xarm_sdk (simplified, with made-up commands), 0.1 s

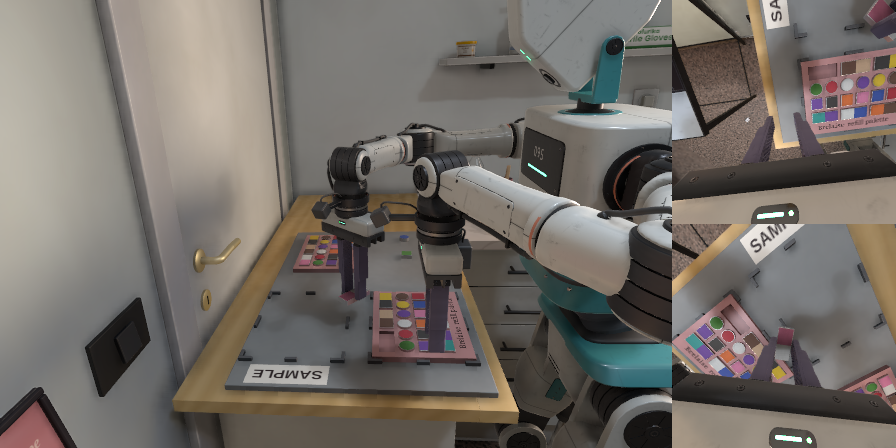R 500 56 83, 0 -1 -100, 73 -69 1, 27. L 362 245 107, 0 -1 -100, 0 -100 1, 37. Base. Camera 446 829 509, 10 -93 -34, -99 -9 -5
right.set_servo_cartesian([499.8, 55.8, 82.8, 179.7, 0.1, 46.7])
right.set_gripper_position(180)
left.set_servo_cartesian([362.1, 244.5, 106.6, 179.5, -0.1, -0.2])
left.set_gripper_position(246)
base.move(0.0, 0.0, 0.0)

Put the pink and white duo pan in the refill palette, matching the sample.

right.set_servo_cartesian([474.8, 89.8, 80.8, 179.7, 0.1, 65.7])
right.set_gripper_position(149)
left.set_servo_cartesian([361.1, 272.5, 109.6, 179.7, -0.1, -0.1])
